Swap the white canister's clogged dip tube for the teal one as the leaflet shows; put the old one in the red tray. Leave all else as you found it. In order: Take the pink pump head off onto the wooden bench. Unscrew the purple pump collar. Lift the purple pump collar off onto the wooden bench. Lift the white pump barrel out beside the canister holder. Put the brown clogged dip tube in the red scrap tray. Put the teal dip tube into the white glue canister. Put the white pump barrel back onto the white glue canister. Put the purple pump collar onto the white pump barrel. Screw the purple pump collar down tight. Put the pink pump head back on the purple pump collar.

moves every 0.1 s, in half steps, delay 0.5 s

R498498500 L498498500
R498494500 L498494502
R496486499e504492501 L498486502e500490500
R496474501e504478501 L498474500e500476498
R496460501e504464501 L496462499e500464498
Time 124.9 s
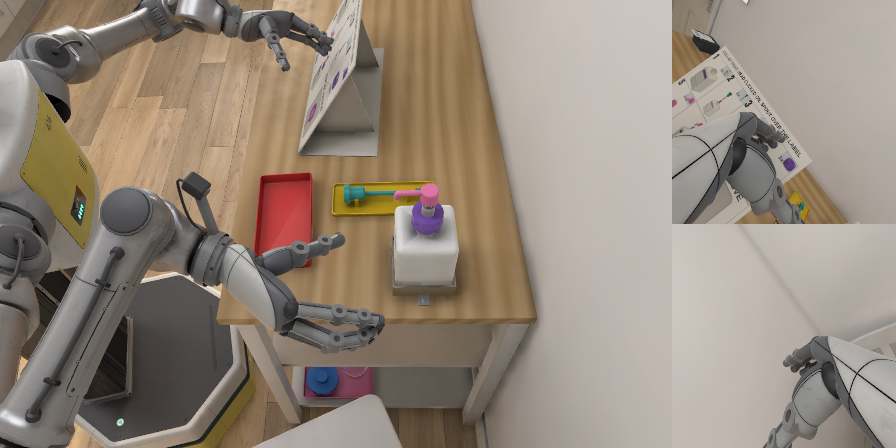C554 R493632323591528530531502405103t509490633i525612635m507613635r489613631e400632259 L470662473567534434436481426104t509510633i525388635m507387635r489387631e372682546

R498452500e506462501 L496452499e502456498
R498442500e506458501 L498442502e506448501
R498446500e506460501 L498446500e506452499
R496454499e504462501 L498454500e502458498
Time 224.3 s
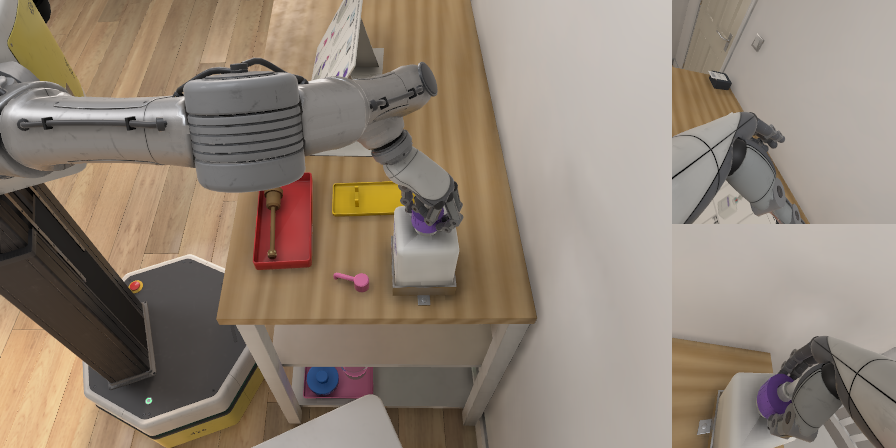C554 R524684384500600501576501435046t513518634i526581635m507581635r489545563e470583335 L472620504574534442445481419104t509510633i525388635m507387635r489387631e367640565

R498498498500614500500t501525495
R498498498500614500500t501525495
R498498498500614500500t501522496i498490499m500491498
R498498496500598500500t500510499i499496500m500496499
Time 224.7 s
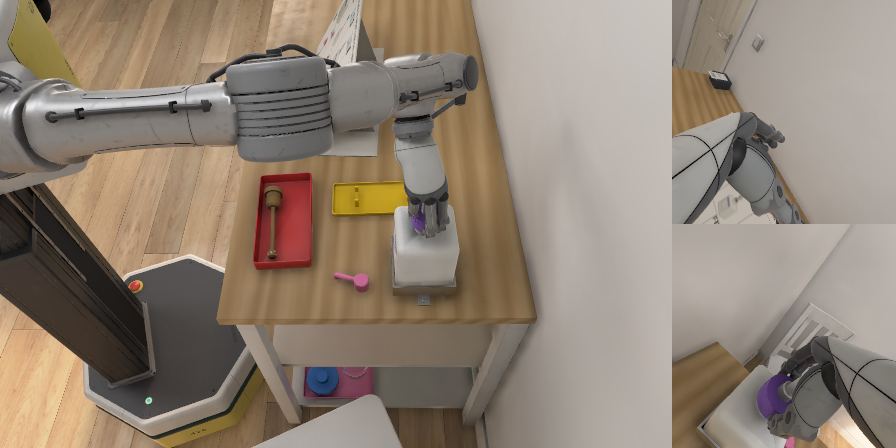C554 R524684385500600500505500400046t513518634i526581635m507581635r489546561e475591350 L472620504574534442445481419104t509510633i525388635m507387635r489387631e366640565

R498498496500576502500t500499500i500499500m500499500
R498498496500546500500i500500499m500500499
R498498496502520500500t500499500i500501500m500501500
Ri500501500
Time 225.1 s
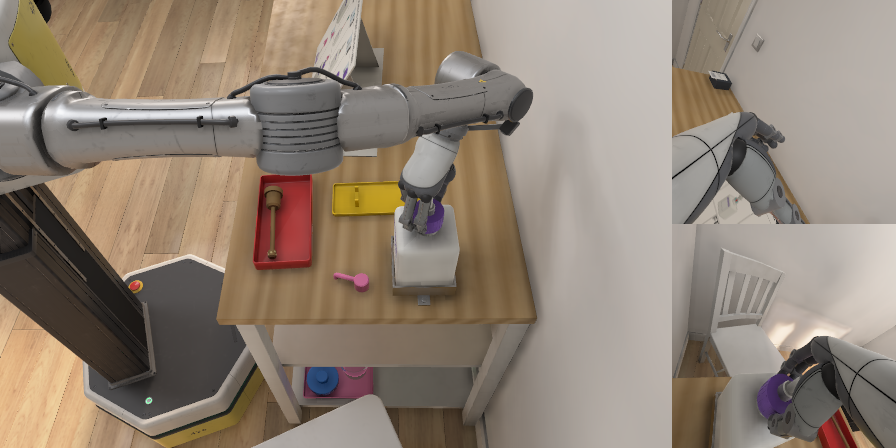C554 R524685385500600500430500429046t513518634i526581635m507581635r489546560e478603357 L472620504574534442445481419104t509510633i525388635m507387635r489387631e366640565

Rt500499500i500502500m500502500
Rt499495500i500505500m500506500r500499502
Ri500507500m500508500r500499505
R496498500m500505500r500499506
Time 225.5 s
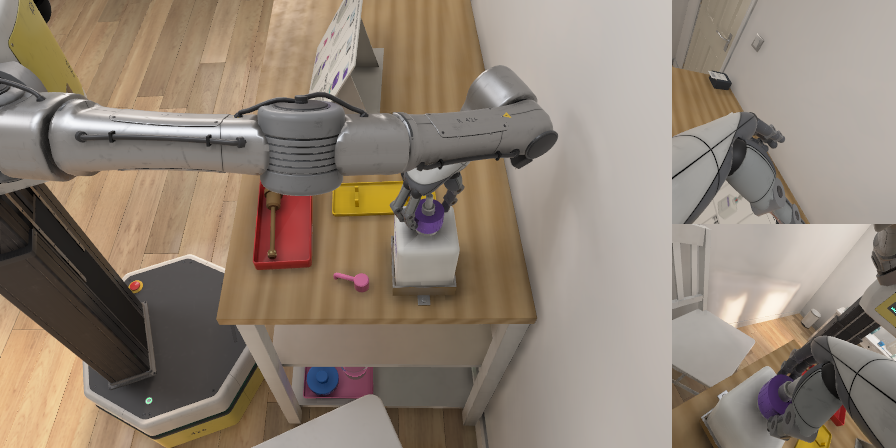C554 R524685385500600499405500467050t513516634i526582635m507583635r489546560e478611357 L472620504574534442445481419104t509510633i525388635m507387635r489387631e366640565

Rt500499500r500499506
Rr500499505
Ri499500500r500499504
Rr500499503
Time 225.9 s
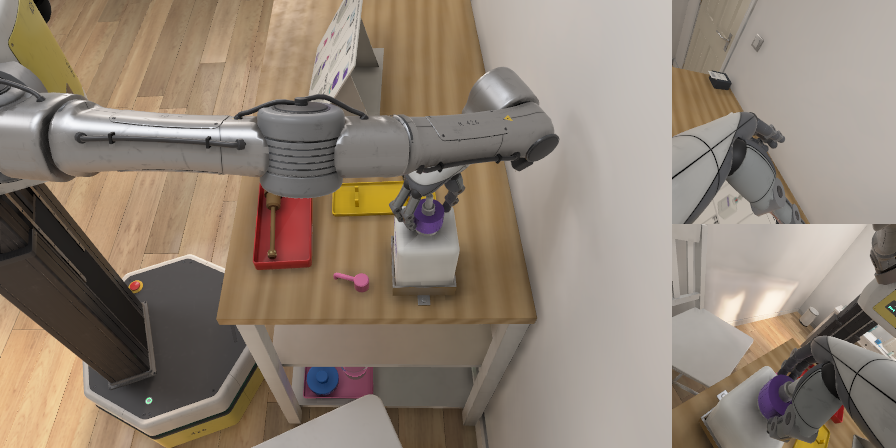C554 R524685385500600500405500468057t512513634i526586635m507587635r489546561e478611356 L472620504574534441445481419104t509510633i525388635m507387635r489387631e366640565

hold
R496498498500490500500
R496498498500456500500
R496498500500422498500
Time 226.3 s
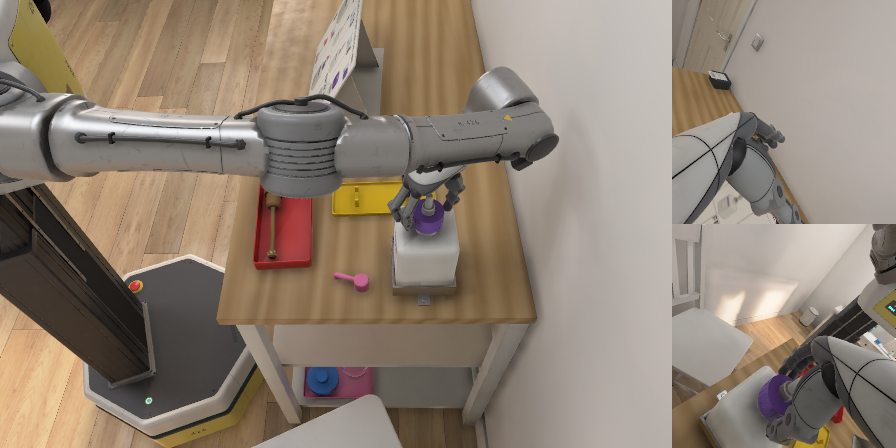C554 R524685385500600500405500468062t512511634i526590635m507590635r489544569e478611356 L472620504574534441445481419104t509510633i525388635m507387635r489387631e366640565

R496496500500400498500
R496496500498392500500e496442502
R496496498498388500500
R498496498498386500500
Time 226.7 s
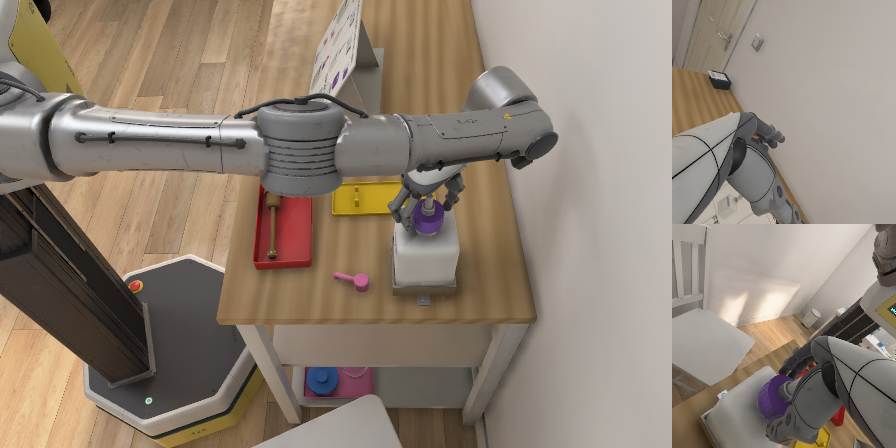C554 R524685385499600500407500463062t512511634i525590635m507590635r489543571e478611356 L472620504574534441445481419104t509510633i525388635m507387635r489387631e366640565

R498496498500386500500
R498498498500388500500
R498498498500388500500
R498496498500388498500e479460442
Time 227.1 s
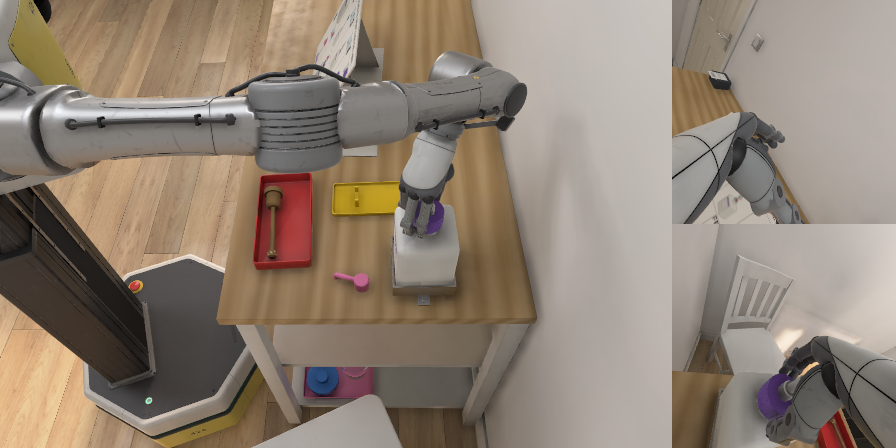C554 R524685385500600500455500411062t512511634i525590635m507590635r489543571e478601356 L472620504574534441445481419104t509510633i525388635m507387635r489387631e366640565

R498496498500388498500
R496498498502388500500
R498498498502388500500
R498498498502388500500e462488421
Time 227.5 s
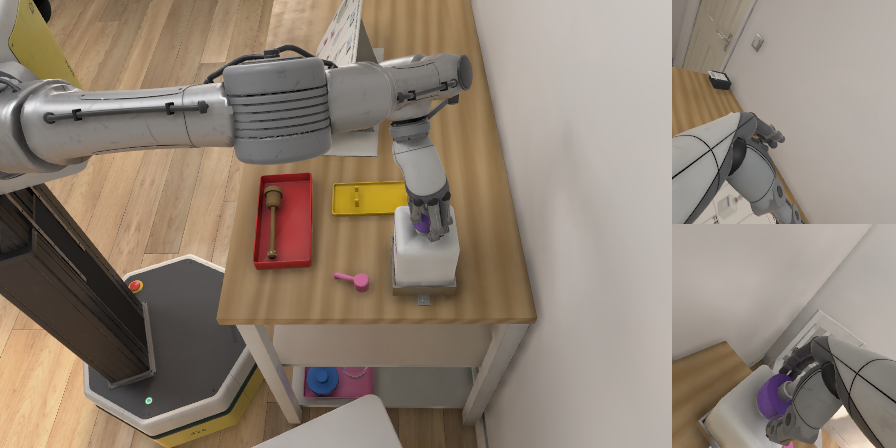C554 R524685385500600500535500406062t512511634i525590635m507590635r489543571e475590349 L472620504574534441445481419104t509510633i525388635m507387635r489387631e366640565

R498498498502390500500
R496498498502396502500t500502500i500498500m500498500e473490453
R498498496504418500500t501505500i500495500m500495500e481504462
R504494498506442498500m500495500e485528460
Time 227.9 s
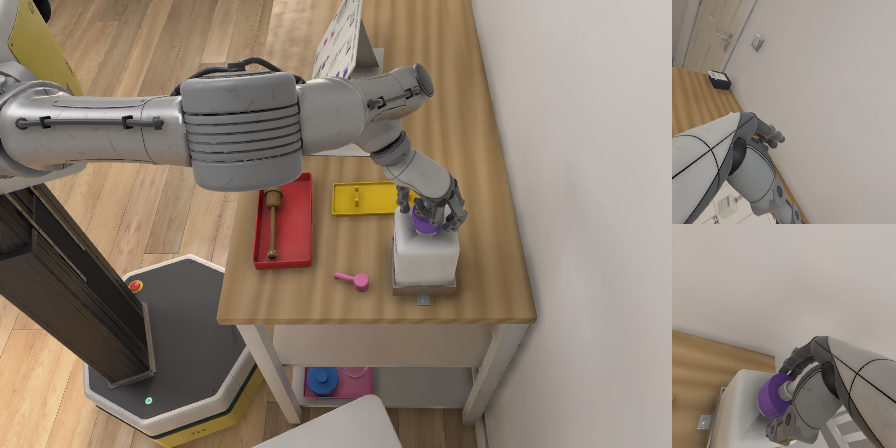C554 R524685385500600499592500462062t512511634i525590635m507590635r489543571e469582334 L472620504574534441444481419104t509510633i525388635m507387635r489387631e366640565

R504496498506468498500t501504500i500495500m500495500
R502498498504488500500t501504500i500495500m500501500
Rt501504500i500495500m500502500
Rt501504500i500501500
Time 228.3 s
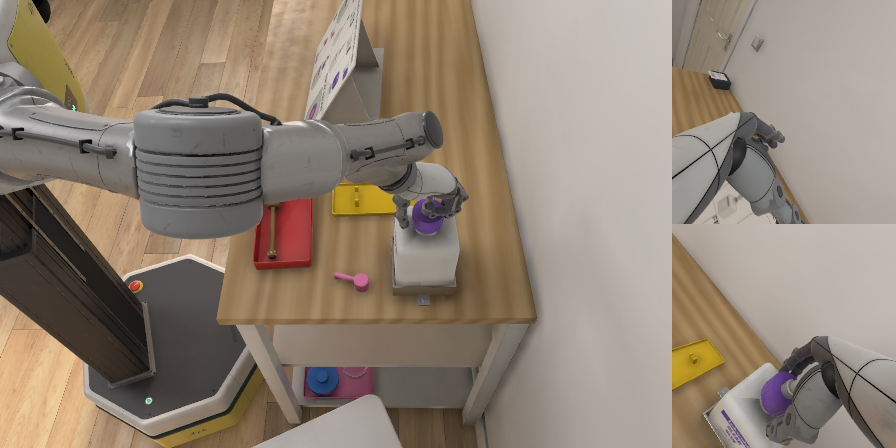C554 R523685385499600498593502537060t512512634i525589635m507589635r489543571e462580321 L472620504574534441445481419104t509510633i525388635m507387635r489387631e366640565

R496498500502504500500t500502500i500498500m500497500
R496498500500520500500t501511498i500494499m500493498r500501498e508494516
R496498500500540500500t501519496i499488498m500489497r500500497
R498498500500554500500t501521496i499486498m499489498r500500497
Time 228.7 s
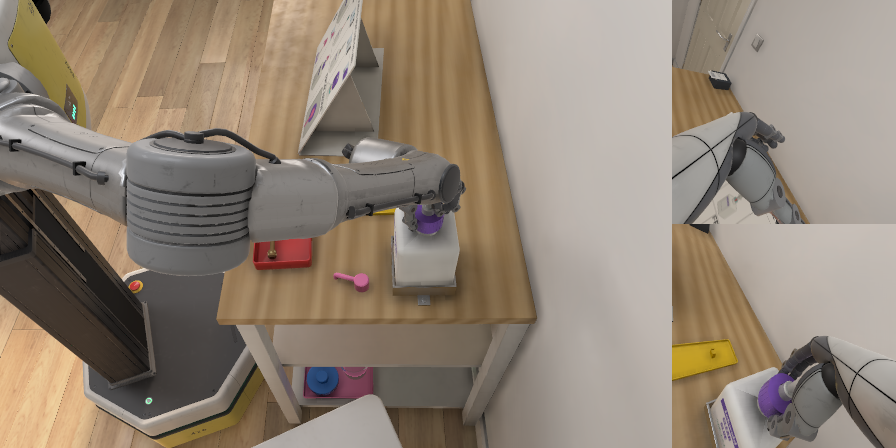C554 R524685385500600499583500556051t513518634i525584635m507586635r489543571e460583315 L472620503574534442445481419104t509510633i525388635m507387635r489387631e366640565

R498498500498570500500t501521496i498485498m499488498r500500497
R498498500498594500500t501521496r500500497
R498498500498610498500t501521496r500500497
R498498500498614498500t501522495m500490497r500501497e544512589
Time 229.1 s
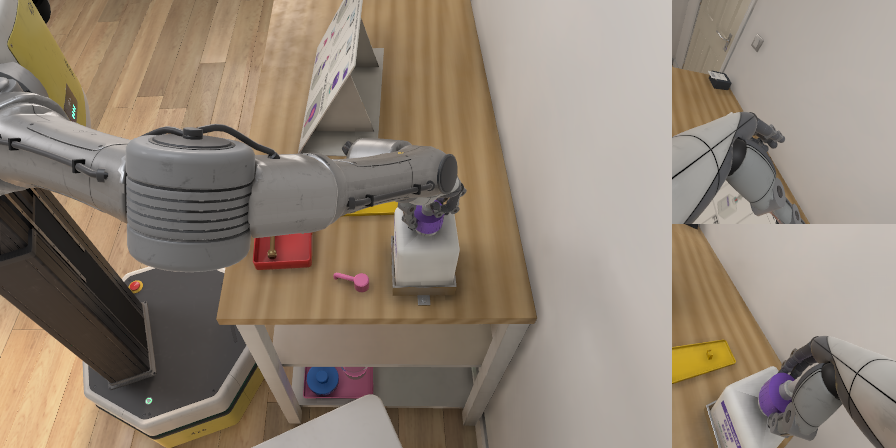C554 R523685385500600500588500547048t514520634i526584635m507584635r489544570e460583316 L472620503574534442445481419104t509510633i525388635m507387635r489387631e366640565

R498498500498614500500t501522495r500501497
R498498498496616500500t501523495i499487498m500491498r500501497
R498498498496616500500t501523495r500501497
R498498498498614500500t501523495i498488498
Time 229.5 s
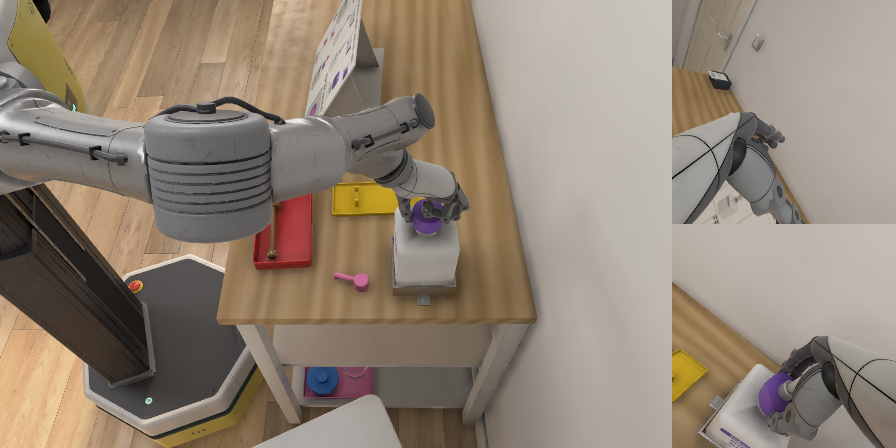C554 R524685385499600501600501493046t514520634i526583636m507583635r489544566e464582322 L472620504574534442445481419104t509510633i525388635m507387635r489387631e366640565

R496498498498614502500t501523495r500501499
R496498498500614502500t501523495r500501499
R496498498500614500500t501523495
R496498498500614500500t501523495
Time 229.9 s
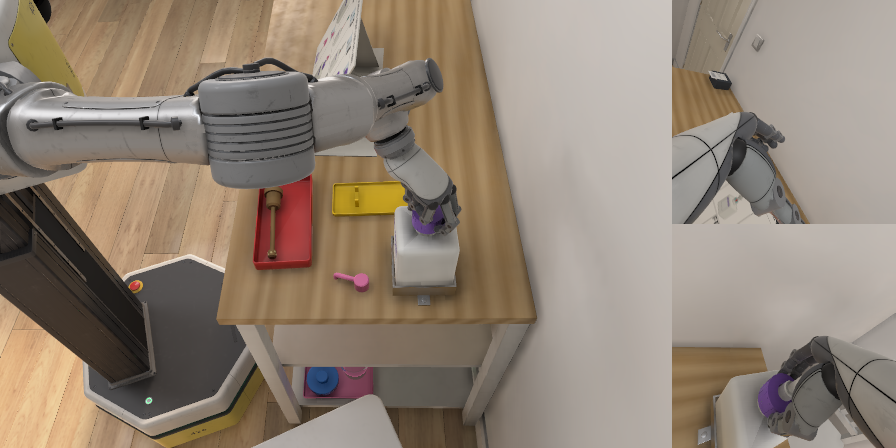C554 R524685385500600501563500422046t514520634i526582636m507582635r489545562e472586338 L472620504574534442445481419104t509510633i525388635m507387635r489387631e367640565

R496498498500614500500t501523495
R496498498500612500500t501522495
R496498498500598500500t500511498i499494499m500496499
R496498498500576500500t500501500i500501500m500501500
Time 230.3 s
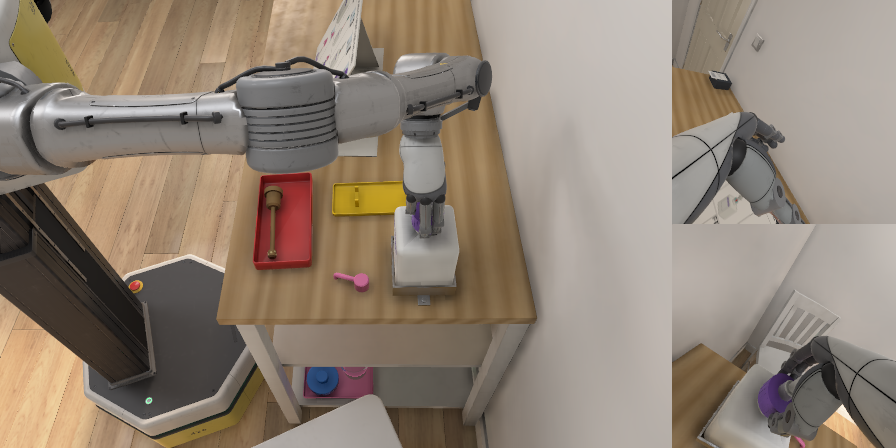C554 R524685385500600500485500401046t514520634i526582636m507582635r489546560e476595351 L472620504574534442445481419104t509510633i525388635m507387635r489387631e366640565

R496498498502546500500t500499500
R496498498502520500500i500501500m500501500
Ri500501500m500501500
Rt500499500i500502500m500502500
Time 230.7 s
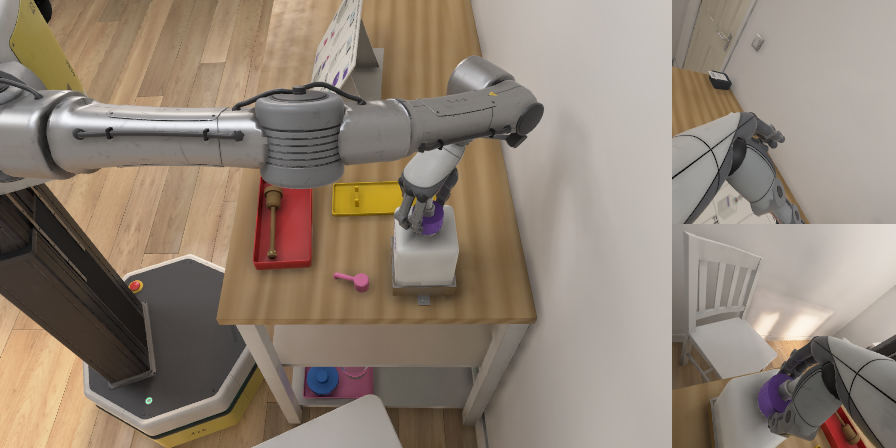C554 R524685385500600499418500443046t514520634i526582636m507582635r489546560e478607357 L472620504574534442445481419104t509510633i525388635m507387635r489387631e366640565

Rt499496500i500505500m500505500r500499501
Rt499493500i500506500m500506500r500498505
R496498498500480500500t499495500r500499506
R496498498500444500500t500498500r500499506
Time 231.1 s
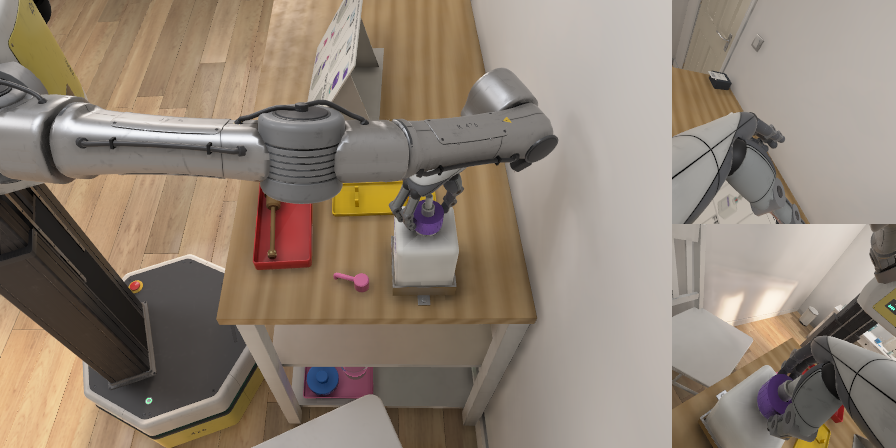C554 R524685385500600500405500469050t513517634i526583636m507584635r489546560e478613356 L472620504574534442445481419104t509510633i525388635m507387635r489387631e366640565

R496498500500414500500r500499506e502458518
R498496500500398498500r500499505
R498496500500390500500
R496496498498386500500
R496496498498386500500
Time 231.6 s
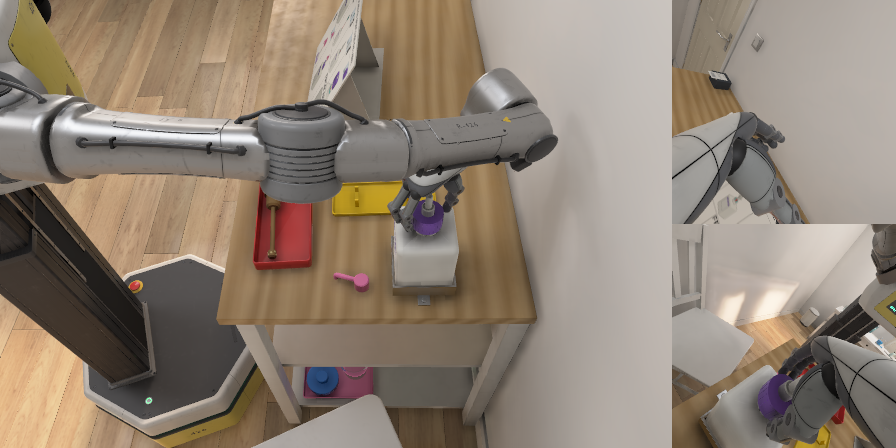C554 R524685384500600500407500464062t512511634i526589636m507590635r489545564e478612356 L472620504574534441445481419104t509510633i525388635m507387635r489387631e366640565

R498498498500388498500
R498498500500388500500
R498498498500388500500
R498496498500388500500
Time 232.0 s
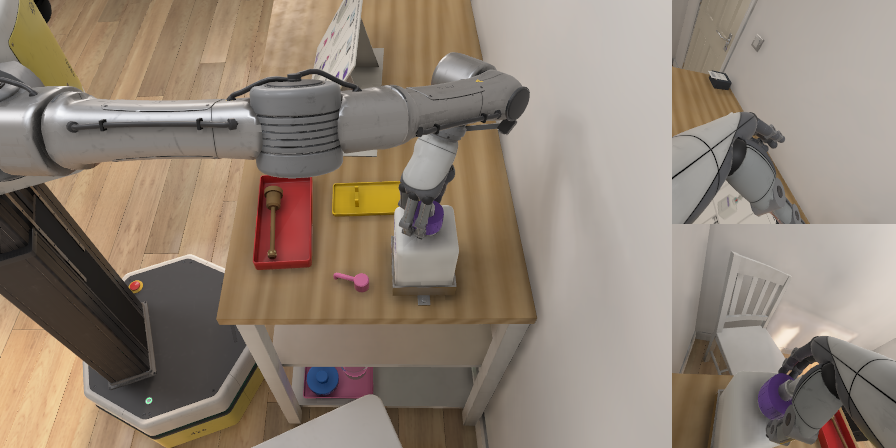C554 R524685385500600500451500413062t512511634i526590636m507590635r489544571e477602356 L472620504574534441445481419104t509510633i525388635m507387635r489387631e366640565

R498498498502388500500e472470429
R498498498502388500500
R498498498502388500500
R498498498502390500500
